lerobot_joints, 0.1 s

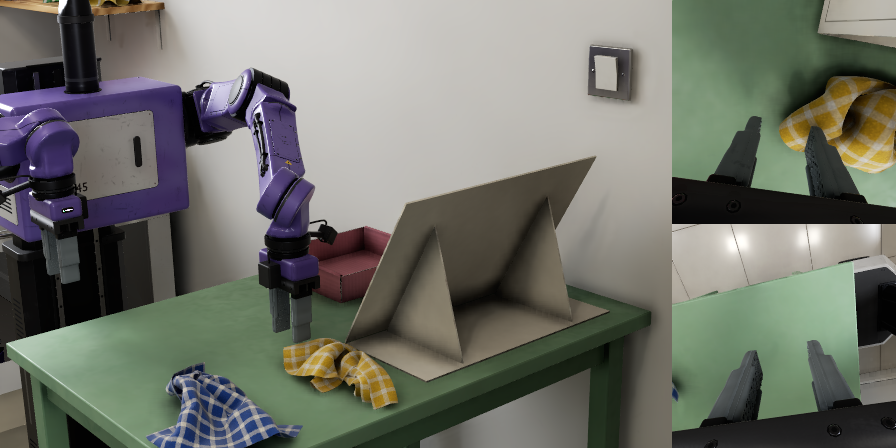R joints 119 64 73 128 -40 -108 7, 393 -210 141, 0 1 -100, -100 1 0, 45. L joints 110 -7 31 46 -5 -82 -37, 634 51 49, 0 0 -100, 100 0 0, 44. Torso joints 663. Base. Camera 1954 -828 685, -77 57 -28, 60 80 -3
{"right_j1.pos": 118.7, "right_j2.pos": 63.9, "right_j3.pos": 73.0, "right_j4.pos": 127.6, "right_j5.pos": -40.1, "right_j6.pos": -108.1, "right_j7.pos": 7.1, "right_grip.pos": 48, "left_j1.pos": 110.0, "left_j2.pos": -7.0, "left_j3.pos": 31.4, "left_j4.pos": 45.8, "left_j5.pos": -5.3, "left_j6.pos": -82.2, "left_j7.pos": -37.1, "left_grip.pos": 47, "t1.pos": 662.8, "forward.pos": 0.0, "left.pos": 0.0, "turn_left.pos": 0.0}

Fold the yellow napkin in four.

{"right_j1.pos": 118.7, "right_j2.pos": 63.9, "right_j3.pos": 73.0, "right_j4.pos": 127.6, "right_j5.pos": -40.1, "right_j6.pos": -108.1, "right_j7.pos": 7.1, "right_grip.pos": 48, "left_j1.pos": 107.8, "left_j2.pos": -7.5, "left_j3.pos": 30.6, "left_j4.pos": 45.1, "left_j5.pos": -6.4, "left_j6.pos": -80.0, "left_j7.pos": -38.0, "left_grip.pos": 47, "t1.pos": 662.8, "forward.pos": 0.0, "left.pos": 0.0, "turn_left.pos": 0.0}
